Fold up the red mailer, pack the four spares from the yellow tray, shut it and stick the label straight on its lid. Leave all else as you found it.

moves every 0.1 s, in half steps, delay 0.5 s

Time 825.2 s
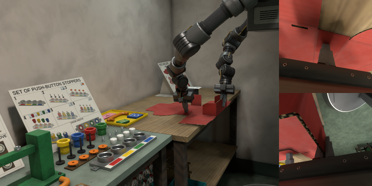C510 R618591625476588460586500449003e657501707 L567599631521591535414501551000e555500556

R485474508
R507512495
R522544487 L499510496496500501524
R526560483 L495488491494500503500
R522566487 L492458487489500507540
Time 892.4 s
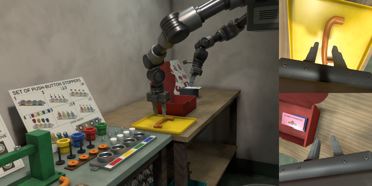C510 R582570685465593491501510599030e658483719 L524590582508599512583500445038e539483530

L500516500
hold
hold
L500500500500500500493
hold
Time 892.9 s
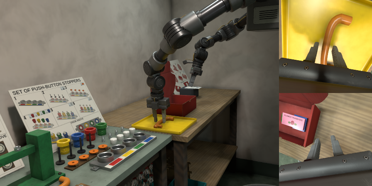C510 R582570685465593491501510599030e658483719 L524598581507599512586500450038e542488533

L500500500500500500493
L500498500500500500493
L500498500500500500493
L500500500500500500493
L502500500500500500493
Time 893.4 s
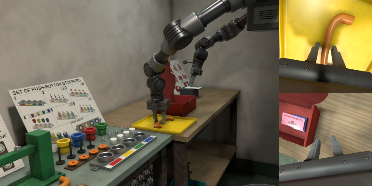C510 R582570685465593491501510599030e658483719 L524600581507599512586500450031e543489534

hold
L500500500500500500493
L500500500500500500504
hold
L500500500
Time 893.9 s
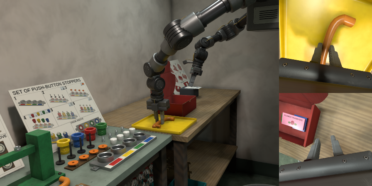C510 R582570685465593491501510599030e658483719 L524600581507599512586500450020e543489534

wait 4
L502476498
L504448497
L505420495e478458451
L511406493500500500500
L526404487502500502500
L541416491502500502500
L545448528502500502500
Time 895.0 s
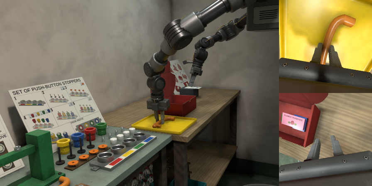C510 R582570685465593491501510599030e658484719 L524598582507599512586500450020e542488533

L542476572503500504500
L534492597503500506500
L531496605503500506500
L529498604503500506500
L532496603505498507500
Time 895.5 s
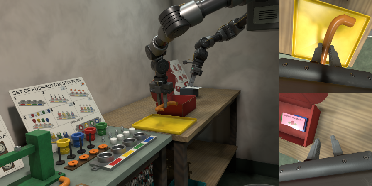C510 R582570685465593491501510599030e658484719 L529576579505599514587503450020e537476518

L530496600505498507500
L530496600505500509500
L530498602503500508500
L530500600503500506500
L528506598503500506500
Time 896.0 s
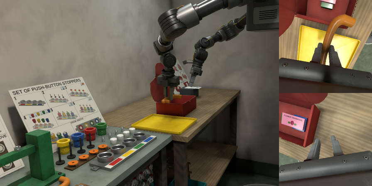C510 R582570685465593491501510599030e658484719 L539572603500599516586508450020e538479536

L525518588503500506500
L517544557503500504500
L507566525
L501576506
L500574500
